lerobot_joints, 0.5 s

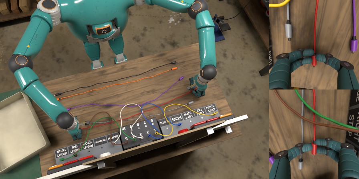R joints 114 58 -105 67 -69 71 -147, 619 -276 1, -1 -1 -100, 100 -9 -1, 6, tips 0 -12 128, 12 11 129, -12 11 129. L joints 116 70 -114 67 -63 68 -160, 598 402 9, 0 0 -100, -99 -13 0, 4, tips 0 12 129, 12 -8 130, -12 -11 131. Torso joints 419. Base. Camera 884 -59 1110, -33 12 -94, 30 95 1
{"right_j1.pos": 113.5, "right_j2.pos": 57.8, "right_j3.pos": -104.9, "right_j4.pos": 67.3, "right_j5.pos": -68.8, "right_j6.pos": 71.0, "right_j7.pos": -146.6, "right_grip.pos": 4, "right_thumb_x.pos": 0.0, "right_thumb_y.pos": -11.7, "right_thumb_z.pos": 127.6, "right_index_x.pos": 11.5, "right_index_y.pos": 10.7, "right_index_z.pos": 129.0, "right_middle_x.pos": -11.5, "right_middle_y.pos": 11.3, "right_middle_z.pos": 129.1, "left_j1.pos": 115.5, "left_j2.pos": 69.9, "left_j3.pos": -114.1, "left_j4.pos": 67.1, "left_j5.pos": -62.6, "left_j6.pos": 67.9, "left_j7.pos": -160.0, "left_grip.pos": 3, "left_thumb_x.pos": 0.0, "left_thumb_y.pos": 11.7, "left_thumb_z.pos": 128.8, "left_index_x.pos": 11.5, "left_index_y.pos": -8.1, "left_index_z.pos": 130.0, "left_middle_x.pos": -11.5, "left_middle_y.pos": -10.9, "left_middle_z.pos": 130.8, "t1.pos": 418.8, "forward.pos": 0.0, "left.pos": 0.0, "turn_left.pos": 0.0}

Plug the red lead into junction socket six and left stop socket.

{"right_j1.pos": 121.7, "right_j2.pos": 72.5, "right_j3.pos": -109.3, "right_j4.pos": 96.4, "right_j5.pos": -73.4, "right_j6.pos": 68.1, "right_j7.pos": -132.4, "right_grip.pos": 0, "right_thumb_x.pos": 0.0, "right_thumb_y.pos": 1.9, "right_thumb_z.pos": 119.8, "right_index_x.pos": 11.5, "right_index_y.pos": -1.6, "right_index_z.pos": 123.4, "right_middle_x.pos": -11.5, "right_middle_y.pos": -0.5, "right_middle_z.pos": 124.1, "left_j1.pos": 123.5, "left_j2.pos": 84.2, "left_j3.pos": -116.5, "left_j4.pos": 89.9, "left_j5.pos": -69.6, "left_j6.pos": 68.1, "left_j7.pos": -150.2, "left_grip.pos": 0, "left_thumb_x.pos": 0.0, "left_thumb_y.pos": -6.9, "left_thumb_z.pos": 115.5, "left_index_x.pos": 11.5, "left_index_y.pos": 6.7, "left_index_z.pos": 120.5, "left_middle_x.pos": -11.5, "left_middle_y.pos": 7.2, "left_middle_z.pos": 119.6, "t1.pos": 418.0, "forward.pos": 0.1, "left.pos": 0.2, "turn_left.pos": 0.0}
